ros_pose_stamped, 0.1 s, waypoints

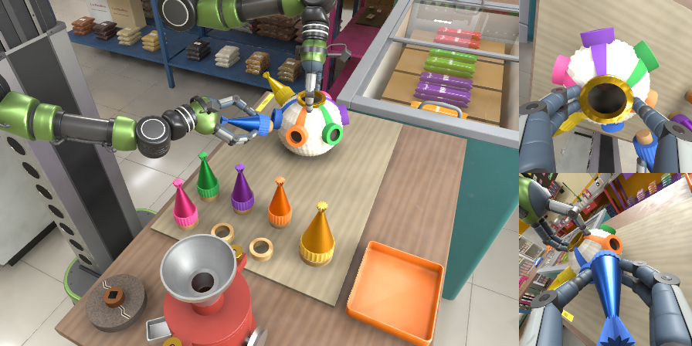R 494 114 145, 74 57 -35, 33 -77 -55, 34, tips 0 -25 145, 12 27 147, -12 27 147. L 596 253 165, 1 2 -100, 26 -96 -1, 68, tips 0 44 145, 12 -42 146, -12 -42 146. Base. Camera 857 -540 688, -34 64 -69, 90 44 -3
right_pose: {position: {x: 0.4936, y: 0.1138, z: 0.1451}, orientation: {x: -0.822, y: -0.014, z: -0.456, w: 0.341}}
right_gripper: {position: 0.0345}
right_thumb: {thumb_x: 0.0000, thumb_y: -0.0249, thumb_z: 0.1446}
right_index: {index_x: 0.0115, index_y: 0.0268, index_z: 0.1468}
right_middle: {middle_x: -0.0115, middle_y: 0.0266, middle_z: 0.1466}
left_pose: {position: {x: 0.5958, y: 0.2528, z: 0.1654}, orientation: {x: -0.991, y: -0.133, z: -0.008, w: 0.007}}
left_gripper: {position: 0.0683}
left_thumb: {thumb_x: 0.0000, thumb_y: 0.0437, thumb_z: 0.1451}
left_index: {index_x: 0.0115, index_y: -0.0417, index_z: 0.1462}
left_middle: {middle_x: -0.0115, middle_y: -0.0417, middle_z: 0.1457}
base: {forward: 0.0000, left: 0.0000, turn_left: 0.000}

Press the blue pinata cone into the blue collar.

right_pose: {position: {x: 0.4475, y: 0.1685, z: 0.1271}, orientation: {x: -0.793, y: 0.001, z: -0.528, w: 0.303}}
right_gripper: {position: 0.0197}
right_thumb: {thumb_x: 0.0000, thumb_y: -0.0029, thumb_z: 0.1365}
right_index: {index_x: 0.0115, index_y: 0.0068, index_z: 0.1398}
right_middle: {middle_x: -0.0115, middle_y: 0.0076, middle_z: 0.1407}
left_pose: {position: {x: 0.5915, y: 0.2534, z: 0.1506}, orientation: {x: -0.991, y: -0.135, z: -0.001, w: 0.000}}
left_gripper: {position: 0.0528}
left_thumb: {thumb_x: 0.0000, thumb_y: 0.0372, thumb_z: 0.1454}
left_index: {index_x: 0.0115, index_y: -0.0366, index_z: 0.1471}
left_middle: {middle_x: -0.0115, middle_y: -0.0376, middle_z: 0.1466}
base: {forward: -0.0006, left: -0.0002, turn_left: 0.000}
